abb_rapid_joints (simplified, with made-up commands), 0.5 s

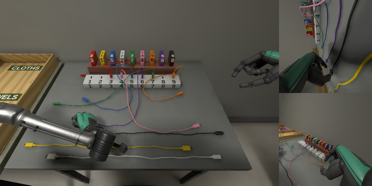R joints 74 103 -76 116 145 -39 -30, 422 -308 235, 3 58 -81, 91 33 27, 13, tips 15 27 124, 15 66 125, 6 44 74, -10 41 66, -21 39 59. L joints 84 38 -125 127 22 -116 84, 350 240 29, -1 77 -64, -100 -2 -1, 12, tips 15 -28 124, 15 -66 126, 7 -44 74, -10 -41 66, -21 -40 59. Torso joints 269. Base. Head 0 44. Camera 124 0 519, 65 0 -76, 0 -100 0
T_ROB_R: MoveAbsJ [73.6,103.0,-76.2,115.8,145.0,-39.3,-30.0], v10, fine, tool0;
T_ROB_R: g_MoveTo 12.8;
T_ROB_R: Set_thumb [15.2,27.3,124.1];
T_ROB_R: Set_index [15.2,66.4,125.2];
T_ROB_R: Set_middle [6.1,43.7,74.4];
T_ROB_R: Set_ring [-9.5,40.5,65.7];
T_ROB_R: Set_little [-21.3,38.7,59.4];
T_ROB_L: MoveAbsJ [84.1,38.4,-125.1,126.9,22.5,-115.5,83.7], v10, fine, tool0;
T_ROB_L: g_MoveTo 11.7;
T_ROB_L: Set_thumb [15.3,-28.0,124.3];
T_ROB_L: Set_index [15.3,-65.5,125.7];
T_ROB_L: Set_middle [6.7,-43.8,73.8];
T_ROB_L: Set_ring [-9.6,-40.7,65.5];
T_ROB_L: Set_little [-21.5,-39.6,59.0];
Set_torso [269.2];
Set_base [0.0,0.0,0.0];
Set_head [0.1,44.0];

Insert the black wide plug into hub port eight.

T_ROB_R: MoveAbsJ [73.6,103.0,-76.2,115.8,145.0,-39.3,-30.1], v10, fine, tool0;
T_ROB_R: g_MoveTo 12.6;
T_ROB_R: Set_thumb [15.2,26.9,124.1];
T_ROB_R: Set_index [14.7,67.0,125.3];
T_ROB_R: Set_middle [6.0,43.8,74.2];
T_ROB_R: Set_ring [-9.6,40.5,65.4];
T_ROB_R: Set_little [-20.9,39.0,60.0];
T_ROB_L: MoveAbsJ [83.0,40.3,-127.9,126.0,19.0,-112.6,83.9], v50, fine, tool0;
T_ROB_L: g_MoveTo 11.8;
T_ROB_L: Set_thumb [15.4,-28.6,124.5];
T_ROB_L: Set_index [14.9,-66.3,125.7];
T_ROB_L: Set_middle [6.6,-43.8,73.9];
T_ROB_L: Set_little [-21.3,-39.6,59.1];
